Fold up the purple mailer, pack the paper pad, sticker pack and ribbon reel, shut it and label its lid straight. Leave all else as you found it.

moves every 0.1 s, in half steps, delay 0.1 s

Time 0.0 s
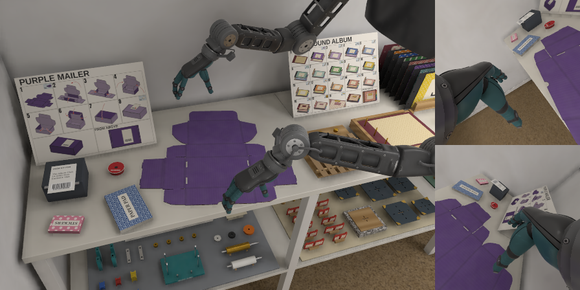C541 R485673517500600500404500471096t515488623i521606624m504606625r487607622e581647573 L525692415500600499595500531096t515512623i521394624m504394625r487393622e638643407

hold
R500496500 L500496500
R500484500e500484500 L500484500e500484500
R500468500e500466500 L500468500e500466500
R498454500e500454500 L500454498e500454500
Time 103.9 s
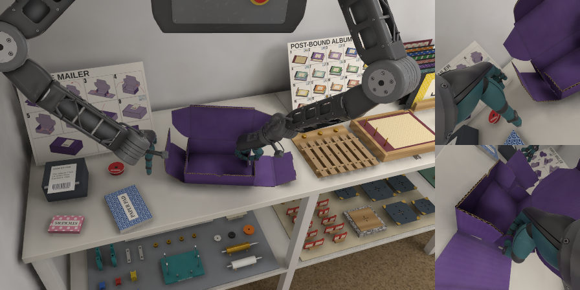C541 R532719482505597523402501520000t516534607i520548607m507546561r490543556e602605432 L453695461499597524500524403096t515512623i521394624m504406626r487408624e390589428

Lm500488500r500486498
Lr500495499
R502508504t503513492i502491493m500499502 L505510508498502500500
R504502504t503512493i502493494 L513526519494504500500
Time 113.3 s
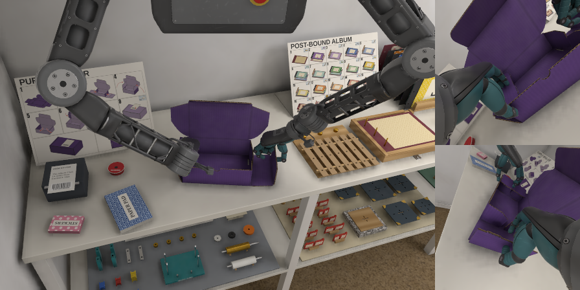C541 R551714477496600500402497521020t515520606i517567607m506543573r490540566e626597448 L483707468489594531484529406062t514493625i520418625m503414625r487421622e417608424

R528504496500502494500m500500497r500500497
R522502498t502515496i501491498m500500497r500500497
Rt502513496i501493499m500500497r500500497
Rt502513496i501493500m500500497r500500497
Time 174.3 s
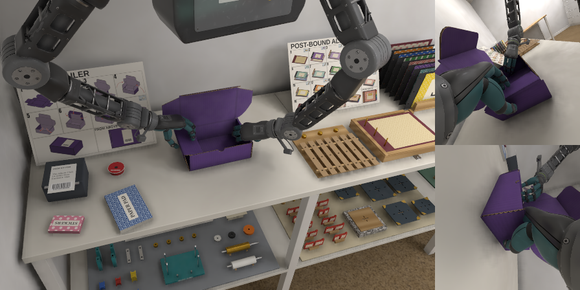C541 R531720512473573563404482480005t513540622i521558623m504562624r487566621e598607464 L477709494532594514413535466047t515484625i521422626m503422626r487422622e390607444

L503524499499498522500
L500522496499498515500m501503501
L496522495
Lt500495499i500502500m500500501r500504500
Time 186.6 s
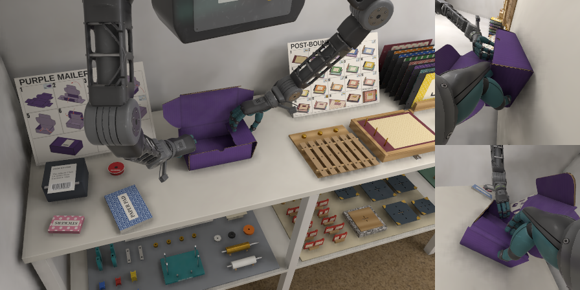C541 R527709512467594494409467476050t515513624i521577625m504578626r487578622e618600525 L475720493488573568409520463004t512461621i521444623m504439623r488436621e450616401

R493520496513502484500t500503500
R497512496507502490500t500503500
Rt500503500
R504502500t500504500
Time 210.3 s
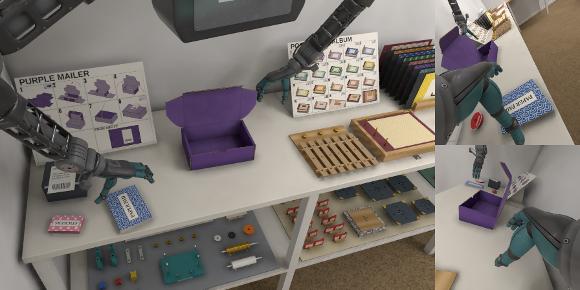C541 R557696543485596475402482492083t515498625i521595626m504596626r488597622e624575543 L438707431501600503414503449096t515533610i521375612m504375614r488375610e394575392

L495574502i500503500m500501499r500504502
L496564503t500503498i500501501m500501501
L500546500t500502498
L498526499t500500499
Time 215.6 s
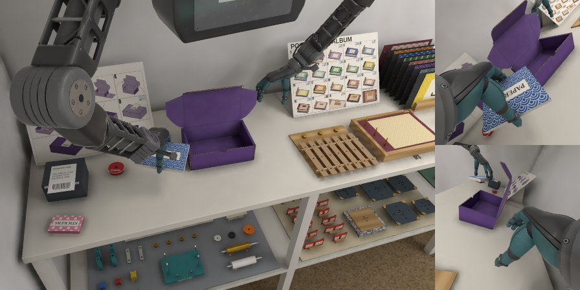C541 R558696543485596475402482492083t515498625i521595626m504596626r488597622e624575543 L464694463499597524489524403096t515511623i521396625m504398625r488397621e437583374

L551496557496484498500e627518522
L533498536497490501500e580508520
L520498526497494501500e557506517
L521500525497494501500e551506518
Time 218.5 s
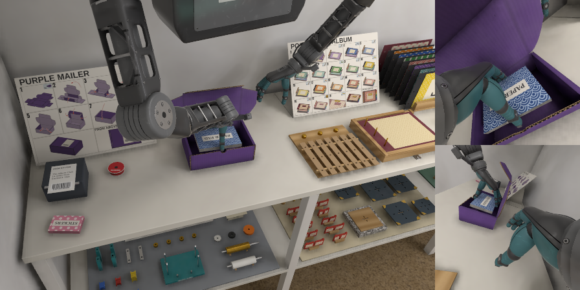C541 R558696543485596475402482492083t515498625i521595626m504596626r488597622e624575543 L505709499499600503525503403096t515511623i521397625m503398625r487398622e465618408

L499552502t498464504r501505501
L497536501
L500518500
L500506500
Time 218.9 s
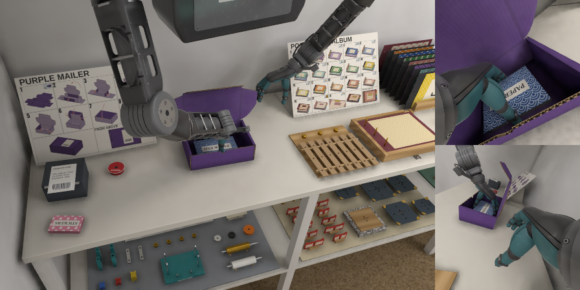C541 R557696543485596475402482492083t515498625i521595626m504596626r488597622e624575543 L505721500499600503525503403096t515511623i521397625m503398625r488398622e466621414

hold
hold
Lt498468504i500514503m501513500r500505501
Lt499486504i500506502m500506501r500502501
Lt500501500i500499500m500499500r500499500
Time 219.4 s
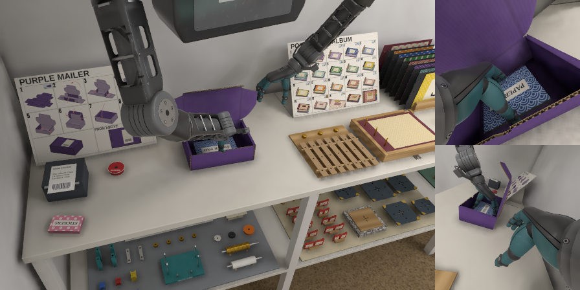C541 R557696543485596475402482492083t515498625i521595626m504596626r488597622e624575543 L505721500500600503525503403096t515511623i521397625m504398625r488397622e466621415

Lt500502499i500498499m500497500r500497500
Lt500504499i500498500m500497500r500497499
hold
Lt500501500
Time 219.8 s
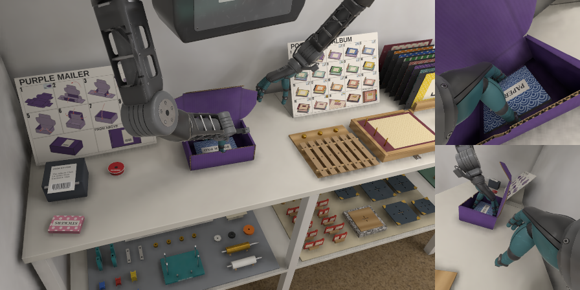C541 R557696543485596475402482492083t515498625i521595626m504596626r488597622e624575543 L505721500500600503525503403096t515515622i521394624m504395625r487394622e466621415

Lt500498501i500499500m500499500
hold
L500492500
L500482500
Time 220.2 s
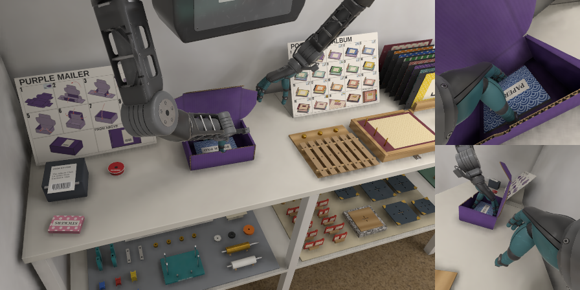C541 R557696543485596475402482492083t515498625i521595626m504596626r488597622e624575543 L505721500499600503525503403096t515514622i521393624m503394625r487394621e466621414

L503452499
L503418499i500499499m500498499r500499500
L496402486
L483404473i500499500e472470438
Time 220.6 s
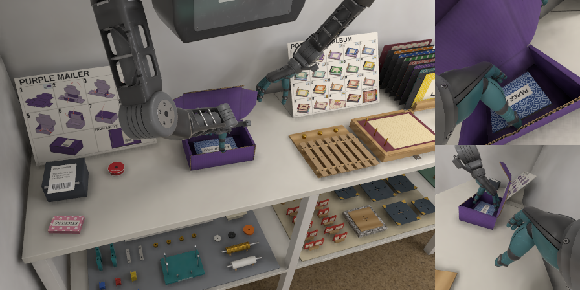C541 R558696543485596475402482492083t515498625i521595626m504596626r488597622e624575543 L505709499500600503525503403096t515514622i521393624m503393625r487393621e465617406

L465428450r500499500e439474440
L446456431500502500500e417472443
L432482419499504502500
L428496419499506502500i500501500
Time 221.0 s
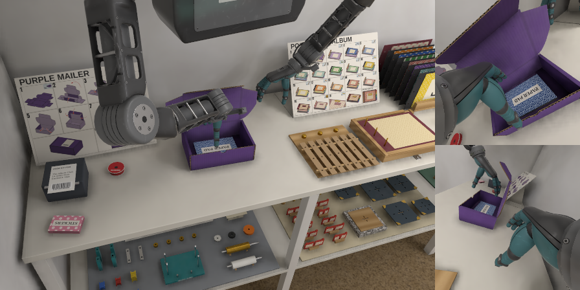C541 R557696543485596475402482492083t515498625i521595626m504596626r488597622e624575543 L496695488500600503524503403096t515514622i521392623m503392624r487392621e450610393

L425502419500506500500
L424504421500506500500
L424504421500508500500
L423504423500508500500
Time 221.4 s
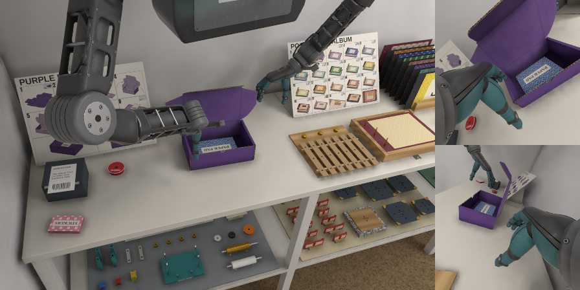C541 R557696543485596475402482492083t515498625i521595626m504596626r488597622e624575543 L483695473499600503520503402096t515514622i521393623m503392624r487392621e437603386

L421504422499506502500
L424502421499506502500e414444495
L425502424500506500500e404448510
L419504426500506500500e401450524
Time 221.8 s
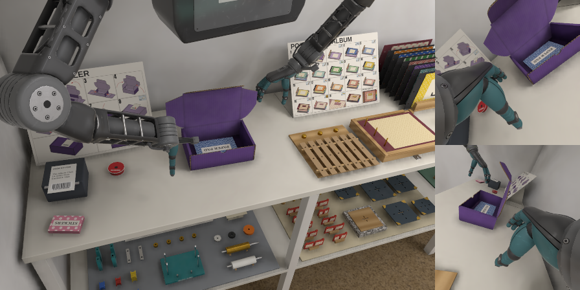C541 R558696543485596475402482492083t515498625i521595626m504596626r488597622e624575543 L465696455499600503514503401096t515514622i521393623m503392624r487392621e414588384

L415506430500506500500e413450527
L411506437499506502500e426452529
L408508442499504502500e429458535
L404510447500504500500e438460535
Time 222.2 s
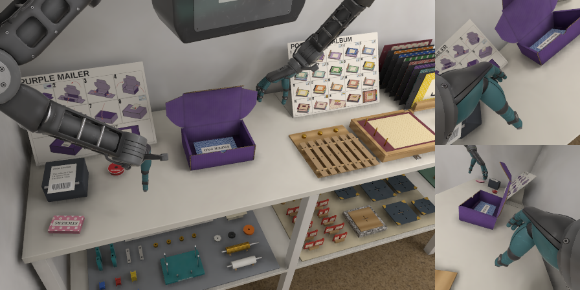C541 R557696543485596475402482492083t515498625i521595626m504596626r488597622e624575543 L449697442500600503510503401096t515514622i521393623m503392624r487392621e400580388

L403510448500506500500e450462530
L405508449500506500500
L405508449499504502500
L405508449499504502500
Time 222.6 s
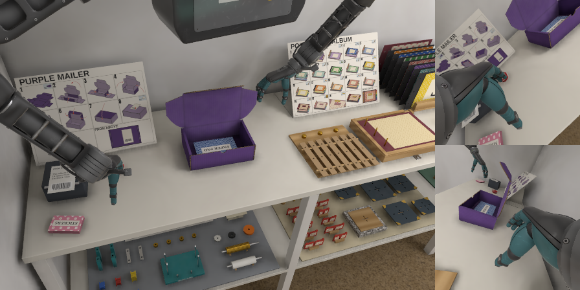C541 R557696543485596475402482492083t515498625i521595626m504596626r488597622e624575543 L429699431500600503506503400096t515514622i521393623m503392624r487392621e389572395

L405508449500506500500
L405508449500506500500
L405510449500506500500
L406510450
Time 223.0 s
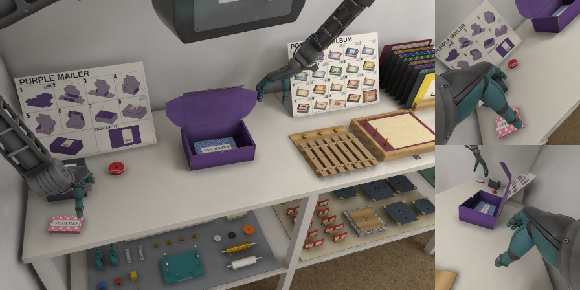C541 R557696543485596475402482492083t515498625i521595626m504596626r488597622e624575543 L407701419500600503501503400096t515514622i521393623m503392624r487392621e384567399

L433506464500502500500
L473502483
hold
hold
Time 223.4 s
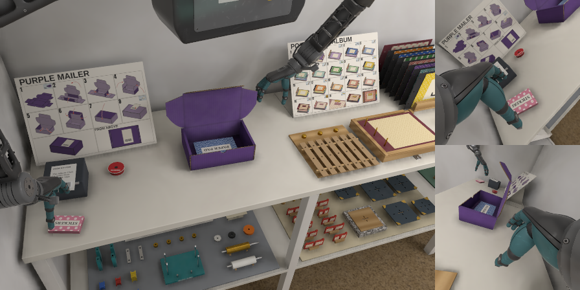C541 R557696543485596475402482492083t515498625i521595626m504596626r488597622e624575543 L396702413500600503499503400096t515514622i521393623m503392624r487392621e384567400

L500500500
hold
L501506498t500491502i500506502m501508501r500509500
L503526490t500487502i500510502m501512501r500513500
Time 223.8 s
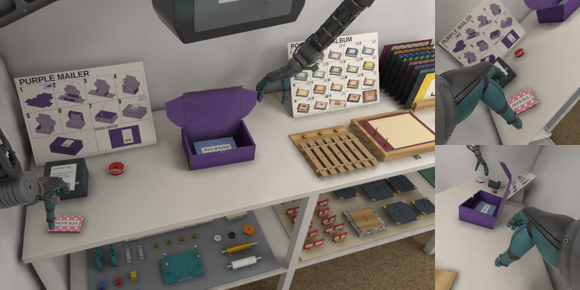C541 R557696543485596475402482492083t515498625i521595626m504596626r488597622e624575543 L396702413500600503499503400096t515514622i521393623m503392624r487392621e384567400

L505546487500498500500t500490502r500512500
L506556494t500494500i500507500
L501558507t500499500i500501500m499500500
L498558512t500491501i500505501m500502500
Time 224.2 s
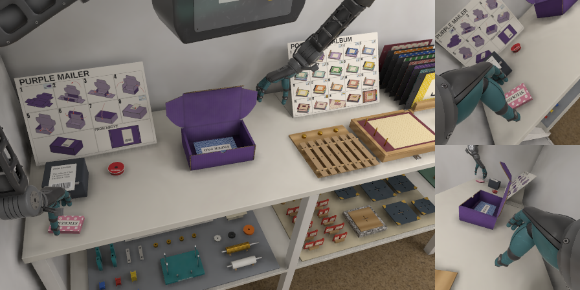C541 R557696543485596475402482492083t515498625i521595626m504596626r488597622e624575543 L396712412500600503500503400082t515501625i521405625m504404625r487405621e389575397

L498554512t500499500i500502500m500501500
L500542509t500492501i500507501m500503500
L501528507t500503499i500499500m500501500
L501514503t500498500i500501500m500502500
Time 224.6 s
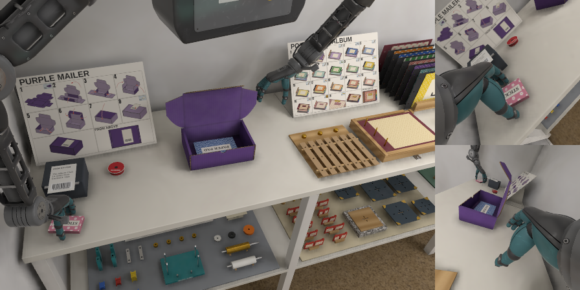C541 R557696543485596475402482492083t515498625i521595626m504596626r488597622e624575543 L396722414500600503500503400074t516497625i521409626m504406625r487406621e395586397

Lt499504499i500498499m500501500
hold
Lt499504499
Lt499496500i500505500m500505500r500506500
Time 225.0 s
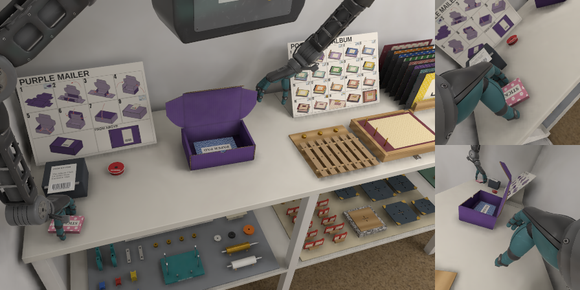C541 R557696543485596475402482492083t515498625i521595626m504596626r488597622e624576543 L396722415500600501501501400076t516498624i521407625m504407625r487406621e395586397

Lt499495500
Lt499494500i500506500m500505500r500505500
Lt499494500i500505500m500505500r500505500
Lt499494500i500505500m500505500r500505500
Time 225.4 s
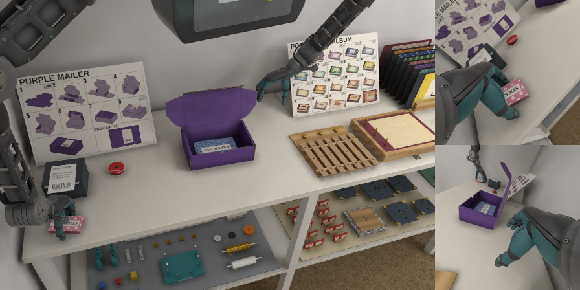C541 R557696543485596475402482492083t515498625i521595626m504596626r488597622e624576543 L396722414500600501501501400069t516496624i521414625m504411625r487412621e395586397

Lt499493500i500505500m500505500r500505500
Li500505500m500505500r500505500
Lt499493500i500505500m500505500r500505500
Lt499493500i500505500m500505500r500505500
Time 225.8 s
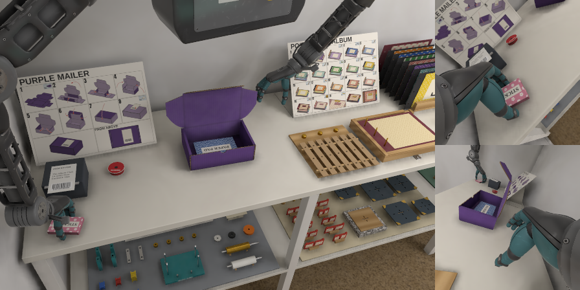C541 R557696543485596475402482492083t515498625i521595626m504596626r488597622e624575543 L396722414500600501500501400063t516495624i521419625m504415625r487418621e395586397

Lt499497500i500505500m500505500r500505500
Li500505500m500505500r500505500
Li500505500m500505500r500505500
Li501505500m500504500r500505500
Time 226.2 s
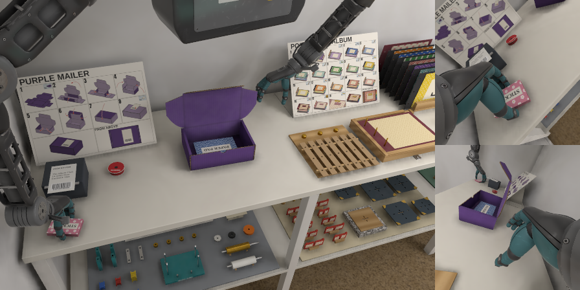C541 R557696543485596475402482492083t515498625i521595626m504596626r488597622e624575543 L396722414500600501500501400059t516496624i520425625m504420625r487424621e395586397

Lm500504500r500505500
Li500505500m500504501r500505500
Li500505500m500504501r500499500
Li500506500m500505500r500499500
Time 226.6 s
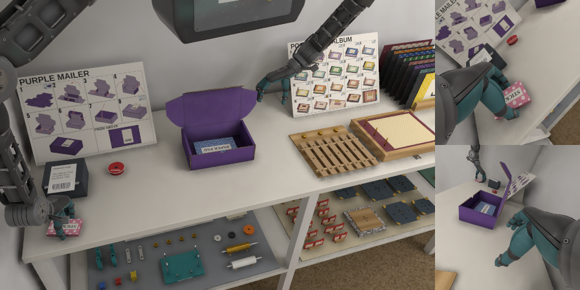C541 R557696543485596475402482492083t515498625i521595626m504596626r488597622e624575543 L396722414500600502501502400055t516496624i521427626m504425625r487429622e395586397

Li500506500m500505500
Li500502500m500506500
Lt500495501i500503500m500501500
Lt500487500i500507498m500501499r500501500
Lt500481499i499510497m500503498r500502500
